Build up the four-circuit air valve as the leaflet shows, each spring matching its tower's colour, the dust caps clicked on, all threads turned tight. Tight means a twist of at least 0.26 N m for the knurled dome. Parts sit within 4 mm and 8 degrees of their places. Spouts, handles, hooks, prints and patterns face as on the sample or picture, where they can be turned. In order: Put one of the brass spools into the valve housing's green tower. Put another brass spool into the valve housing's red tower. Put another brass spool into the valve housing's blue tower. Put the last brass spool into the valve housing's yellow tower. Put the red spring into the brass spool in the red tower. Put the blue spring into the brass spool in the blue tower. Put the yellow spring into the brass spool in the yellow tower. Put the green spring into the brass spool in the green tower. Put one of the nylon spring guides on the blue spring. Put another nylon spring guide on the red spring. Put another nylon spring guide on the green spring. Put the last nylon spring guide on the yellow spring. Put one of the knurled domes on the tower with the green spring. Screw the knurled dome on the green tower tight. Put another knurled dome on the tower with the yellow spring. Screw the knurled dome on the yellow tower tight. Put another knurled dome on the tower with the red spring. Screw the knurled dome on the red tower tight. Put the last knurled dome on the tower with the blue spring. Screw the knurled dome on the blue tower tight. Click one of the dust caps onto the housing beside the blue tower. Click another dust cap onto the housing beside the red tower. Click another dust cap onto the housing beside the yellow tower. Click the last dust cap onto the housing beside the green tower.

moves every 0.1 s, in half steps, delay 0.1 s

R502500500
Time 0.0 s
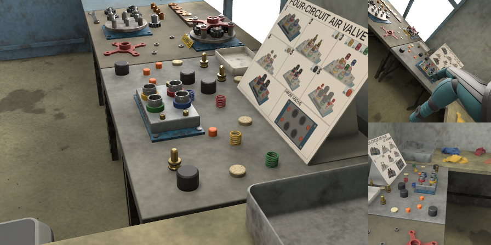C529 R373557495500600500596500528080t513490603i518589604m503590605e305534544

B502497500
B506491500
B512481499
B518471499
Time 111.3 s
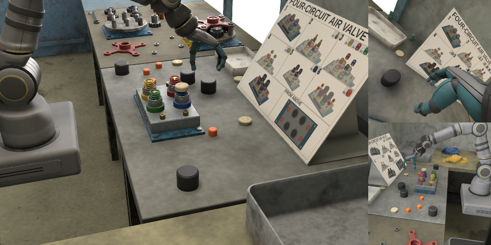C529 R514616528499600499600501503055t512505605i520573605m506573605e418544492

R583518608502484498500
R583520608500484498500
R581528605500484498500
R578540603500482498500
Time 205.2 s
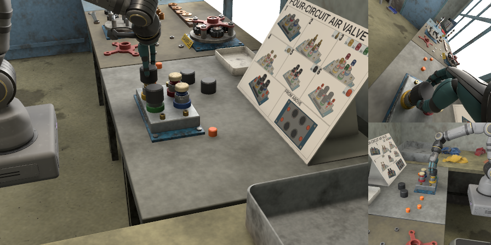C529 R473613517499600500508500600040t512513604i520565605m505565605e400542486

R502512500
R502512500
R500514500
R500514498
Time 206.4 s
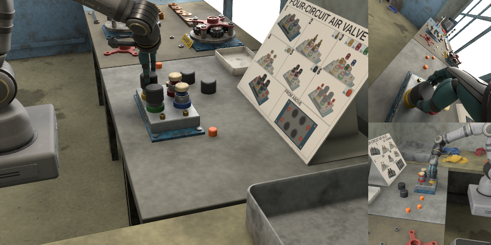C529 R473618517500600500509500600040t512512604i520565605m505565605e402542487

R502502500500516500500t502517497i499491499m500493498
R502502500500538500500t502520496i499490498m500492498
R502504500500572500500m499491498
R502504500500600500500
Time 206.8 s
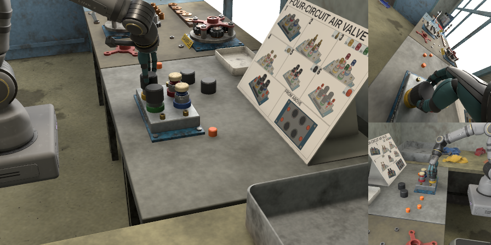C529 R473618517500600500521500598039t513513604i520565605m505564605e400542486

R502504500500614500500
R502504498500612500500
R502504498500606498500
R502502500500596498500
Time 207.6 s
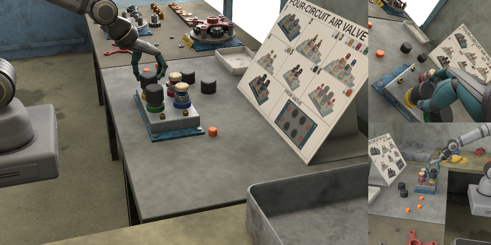C529 R473618517499600500598501520039t512513604i520565605m504565605e382540482

R504504499500604498500
R504502499500616498500
R504502499498628498500
R504502499498632498500
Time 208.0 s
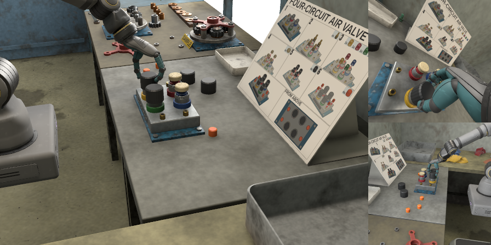C529 R473618517499600501592501460039t511513604i520565605m504565605e386540486

R504502499498634498500
R504502499498636498500
R502502498498636500500
R502504498498636500500
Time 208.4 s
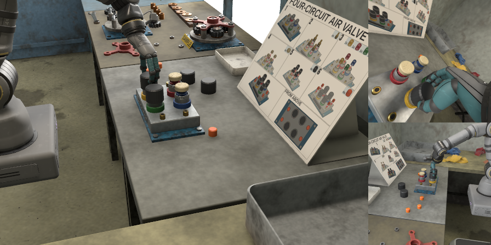C529 R473618517500600501537501407039t510513604i520565605m504565605e403543490

R502504498498620502500t505520496m501491498e587548523
R502502500498594502500
R502502500498562500500
hold
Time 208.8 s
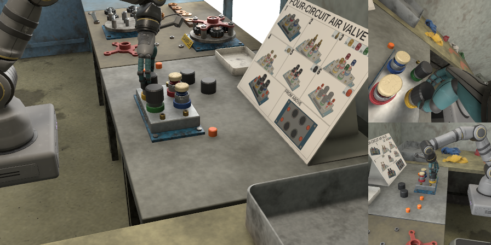C529 R473618517500600500473500404039t511513604i520565605m505565605e418551495

R502502498500514500500
hold
Rt505519496
hold
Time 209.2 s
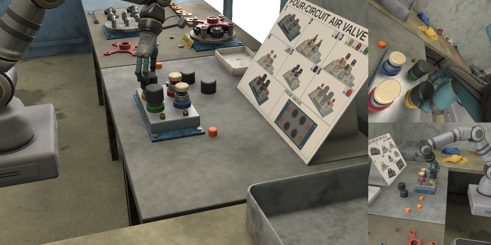C529 R473618517500600500464500407039t511513604i520565605m505565605e421552495

R502500498
hold
R502500498
hold
R502500498500500500500t504516497i498491499m500492498
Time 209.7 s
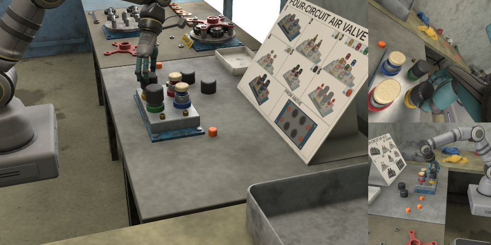C529 R473618517500600500464500407039t512513604i520565605m505565605e420552495

R502502498500498500500t501507499i499496499m500496499
R504502499500494500500t499500500i501500500m500501500
R504502499500488500500t500499500i500501500
R504502499500482500500t500499500i500502500m500502500
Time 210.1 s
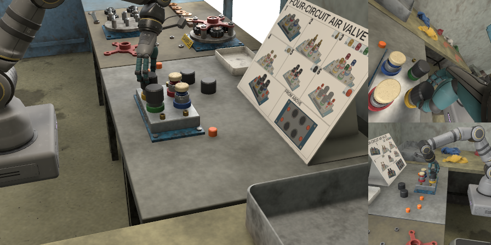C529 R473618517500600500465500406041t512512604i520566605m505566605e420552495

R502502498500464500500t500498500i500502500m500502500
R502500498500442500500t500495500i500504500m500504500
R500500500500412500500t501494500i500505500m501506500
R500498500500388500500t501496500m500504500
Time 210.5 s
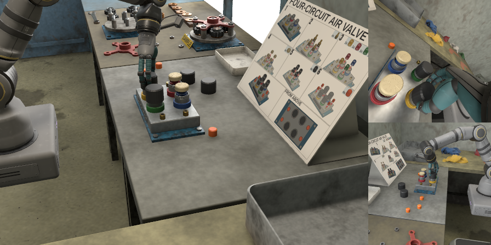C529 R474618517500600500483500401046t512510604i520569605m505569605e418550494

R500498500500370500500m500502500
R500496498500362500500
R500498498500360500500
R498498500500360500500
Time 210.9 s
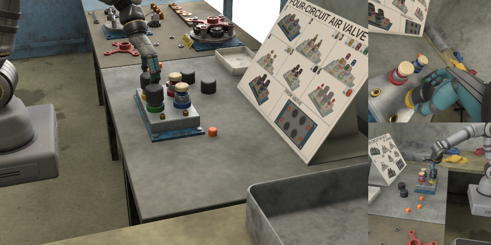C529 R474618517500600500551500414054t513506604i520572605m505573605e403543490

R500498500500368498500
R500498500500376498500
R502498500500386498500
R504496501500396498500
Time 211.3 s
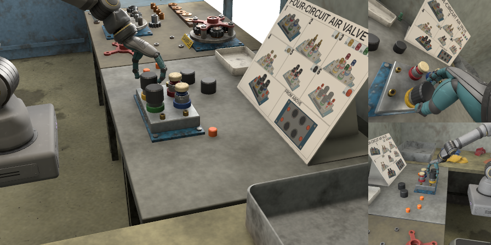C529 R473618517499600500597501475054t513506604i520573605m505573605e384539486

R504496499500406498500
R505496497500410498500
R504498499500410498500
R504498501502408498500
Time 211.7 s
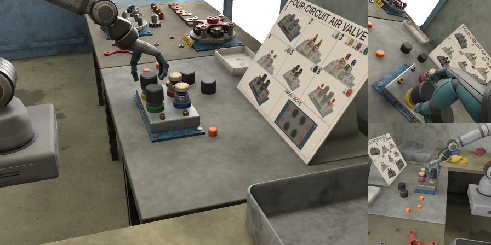C529 R473618517499600500595501532054t513506604i520573605m505573605e382539482

R504498501502402498500
R504498501502388498500
R504496501502374498500
R504496503502364498500
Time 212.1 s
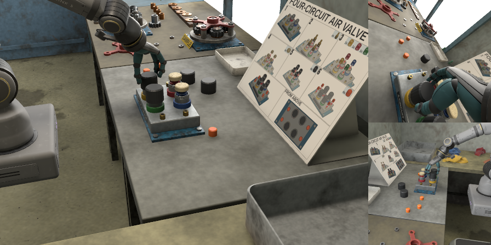C529 R473618517499600499563501578054t513506604i520573605m505573605e389540482

R502498500502360498500
R500500500502358498500
R500500500502358500500
R498500498500360502500
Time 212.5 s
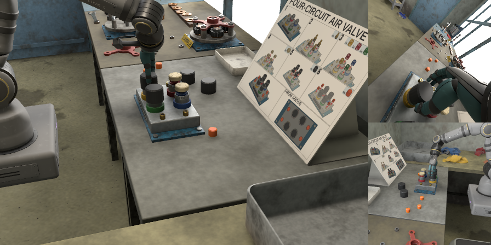C529 R474617517500600500487500599054t513506604i520573605m505573605e407544489

R498500498500366502500
R498498498500392502500
R500498500502422502500
R500498500500456500500
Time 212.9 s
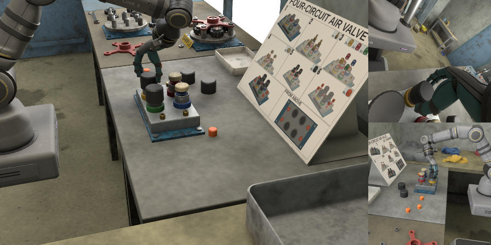C529 R473618517500600500421500562054t513506604i520573605m505573605e421552494

hold
hold
hold
hold
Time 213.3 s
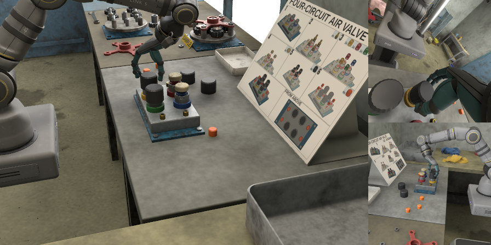C529 R473617517500600500411500545054t513506604i520573605m505573605e423554495

hold
hold
R498500500
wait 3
Rt500502500i500499500m500499500
R500500498500504500500t500506500i500494500m500495500
R500500498500506500500
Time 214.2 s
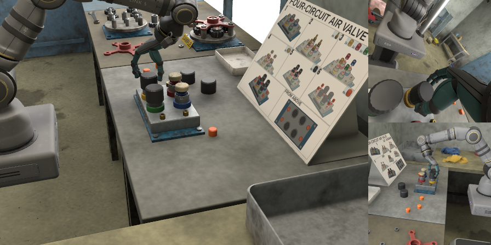C529 R473617517500600500411500545053t513507604i520572605m505572605e423554495

R500500498500512500500t500506500i500494500m500495500
R500500498500522500500t500504500i500495500m500495500
R500500498500542500500t500499500i500495500m500495500
R500498498502564500500i499500500m500498500
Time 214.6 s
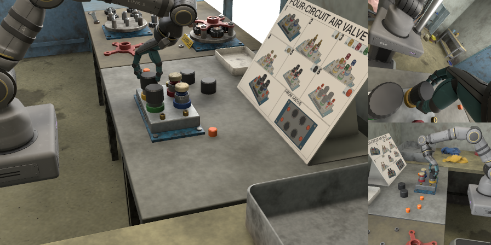C529 R473618517500600499415500553042t512511604i521566605m505566605e422553495

R502500498502594500500t501508500i499498500m500498499
R502498498500616500500t502516498i499494499m500495498
R502498498500632500500t502521497i499491499m500491498
R502498498502638500500m500491498
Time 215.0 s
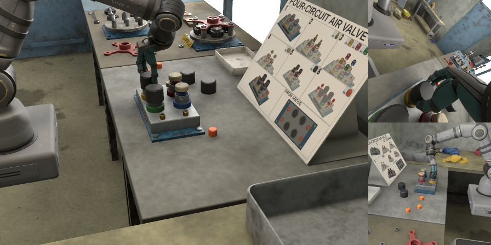C529 R473618517500600499456501590040t512512604i520565605m505565605e415548491

R502498498502640500500t502520496i499489499m500490498
R502500498502640500500
R502500498500636500500
R500500498500632500500
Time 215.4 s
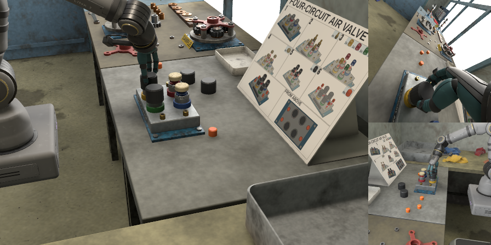C529 R473618517499600500535500594039t512513604i521564606m505565605e398541485

R500500498500618500500
R502500498500604498500
R502500498500594498500
R502498500500588498500
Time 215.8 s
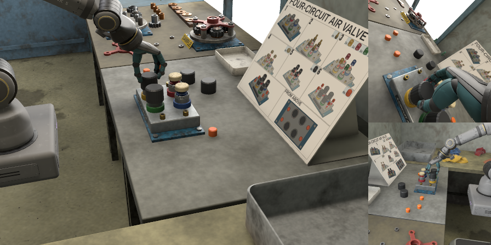C529 R473618516499600500587501550039t511513604i521565606m505565605e384539481

R502500500500588500500
R502500500498588500500
R502500498498596500500t505519496
R504500499498612500500
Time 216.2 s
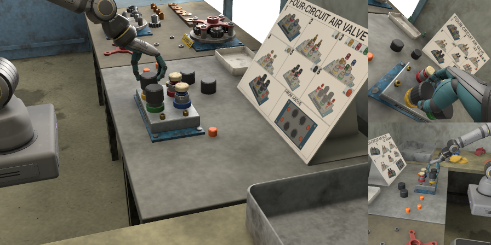C529 R473618517499600501600501501039t511513604i521565606m505566605e381539484

R504500499498628500500
R504498499498638498500
R504498499498642498500
R504498499498642500500
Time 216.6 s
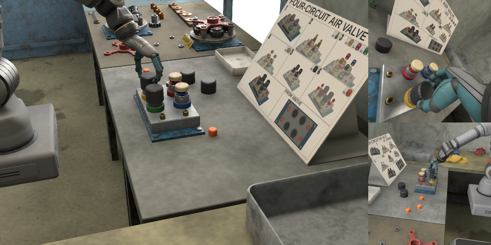C529 R473618517500600501575501434039t512513604i521565606m505565605e391540487

R502500498498642502500
R502500498498642502500
R502500498498628502500
R502498498497602504500
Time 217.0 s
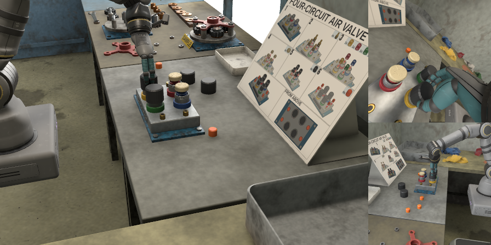C529 R473618517501600501503501400039t512513604i521564606m505565605e411546492

R502498498497568504500
R502498498500538502500
hold
hold
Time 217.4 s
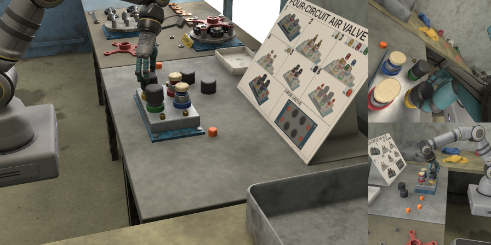C529 R473618517501600500465500406039t512513604i521565606m505565605e420552495

hold
R502498498500498502500t503516497i498492498m500492498
R502498498500494502500t501506499i499497499m500497499
R502498498500486500500t500499500i500501500m500501500
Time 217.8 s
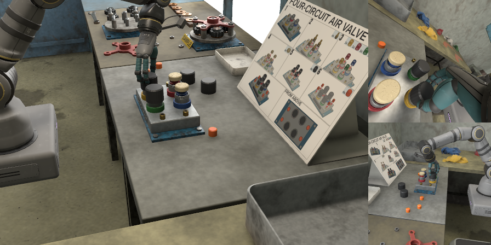C529 R473618517500600500465500406040t512513604i520565606m505565605e420552495

R502498498500478500500t500499500m500501500
R502498498500460500500t500499500i501502500m500502500
R502500498500436500500t500498500i500502500m500502500
R500500498500406500500t500496500i500506500m500505500
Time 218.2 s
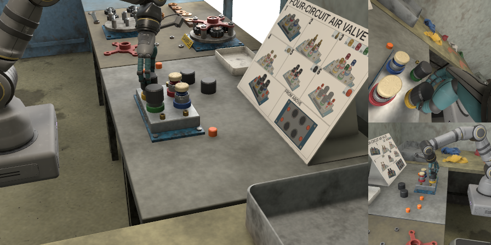C529 R473618517500600500480500402044t512510604i521567606m505567606e419551494

R500500498500382500500t501495500i500506500m500506500
R500498498500368500500i500504500m500504500
R500498498500362500500t501498500i499501500
R500498498500362500500
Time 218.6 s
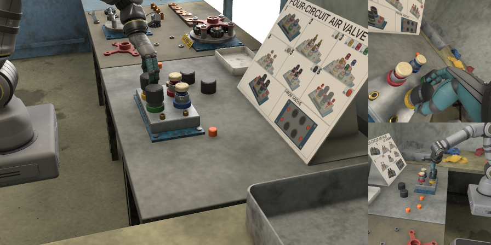C529 R473618517500600500546500411054t513506604i521573606m505573606e406544491

R500500498500362500500
R500500500500370500500
R500498500500378500500t500501500
R502498500500388498500
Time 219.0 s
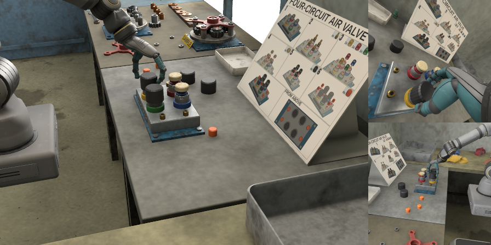C529 R473618516499600500595501470054t513505604i520573606m505573606e387540487

R504496501501398496500
R506496499501406496500
R506496499500410498500
R504500499500410500500
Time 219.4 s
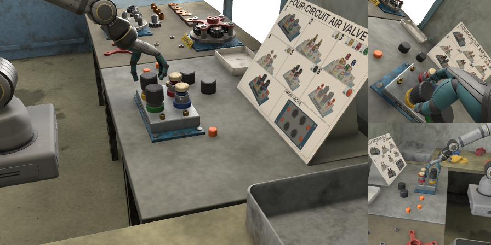C529 R473618517499600500596501529054t513506604i520573606m505573606e381539483

R504500501500408498500
R502498500502400498500
R504496501502384498500
R504496501502370498500
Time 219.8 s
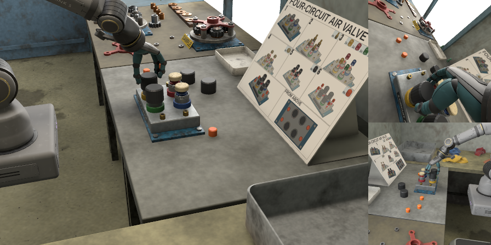C529 R473618516499600499567501575054t513506604i520573606m505573606e387539481

R504498503502362498500
R502500500502360498500
R500500500502360500500
R498500500502360500500
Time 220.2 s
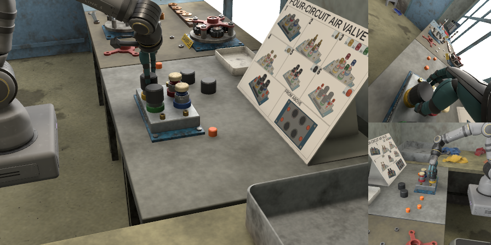C529 R473618517500600499493501600054t513506604i520573606m505573606e403542488

R498500500502360500500
R498500500502370502500
R500500498500396502500
R500500498500430502500
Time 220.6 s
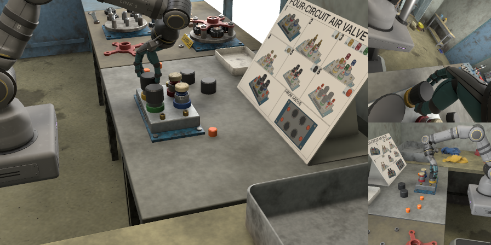C529 R473618517500600500424500565054t513506604i520573606m505573606e419551493

R500500498500462500500
hold
hold
hold
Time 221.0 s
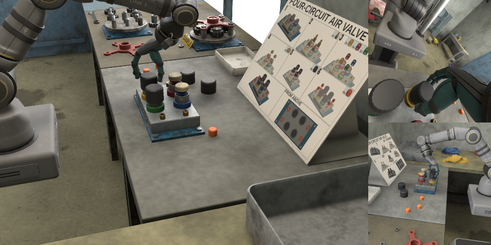C529 R473618517500600500411500545054t513506604i520573606m505573606e423554495

R498500500500504500500t500502500m500498500
R498500500500508500500t500506500i500497500m500495500
R500498500500514500500
R500498500500522500500t500505500i500496500m500495500
R500498500500540500500t500504500i500496500m500495500
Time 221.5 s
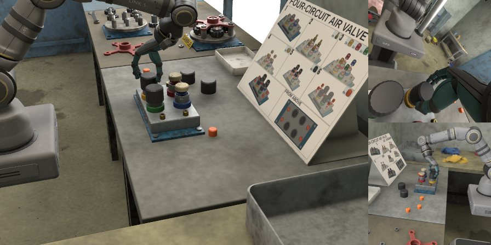C529 R473618517500600500413500549047t513510604i520571606m505569606e422554495

R500500500500562500500t500499500i500496500m500494500
R500500498500592500500i500495500m500494500e452466485
R500500498500618500500i500495500m500500499
R502498498500634500500i500494499
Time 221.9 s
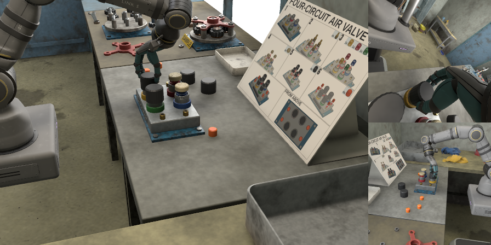C529 R473618517500600500433500574043t512510604i520566606m505564606e418550493

R503498496502640500500t501506500i500498499m500496499
R503498496502640500500t502514499i499496499m500492499
R501498496502640500500t502521497i499492499m500489498
R500498498500634500500i499490498
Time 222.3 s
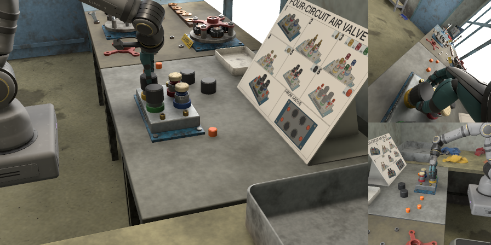C529 R473618517500600500505500600041t512511604i520564605m505564605e403542488

R500500498500628500500t502520496m500488497
R500500498500614498500i498490498
R500498498500602498500t504519497
R500498498500590498500
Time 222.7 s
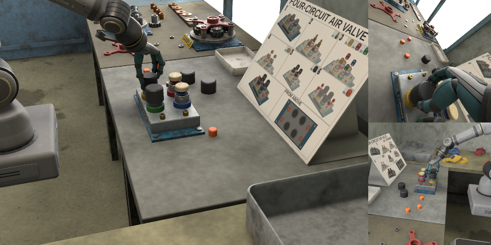C529 R473618517499600500573501568039t511513604i521564605m506564606e387539481

R500498500500586498500
R500500500498586500500
R500500500498586500500
R500500500498592500500
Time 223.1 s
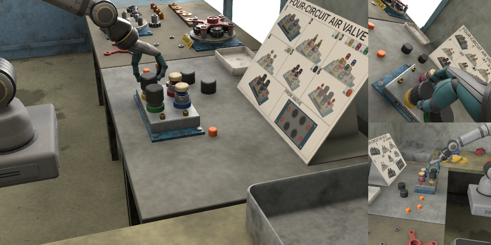C529 R473618517499600501597500523039t512513604i520564605m506564606e381539482

R500500500498608500500
R502498498498626500500
R502498498498636498500
R502498500496640497500
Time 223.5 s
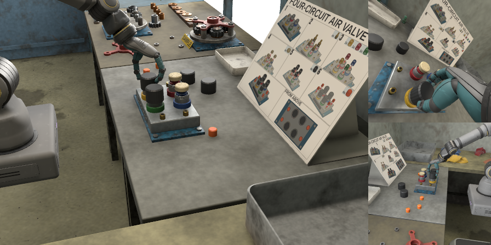C529 R473618516499600501593502463039t512513604i520565605m506565606e386539486

R502498500496642499500
R502498500498642500500
R500498500498642502500
R500498500498632502500
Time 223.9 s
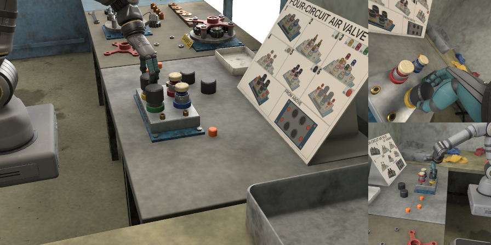C529 R473618516501600501537501407039t511512605i520564605m505564606e405544491

R500498500498606502500
R502498500498576502500
R502498500498542502500
hold
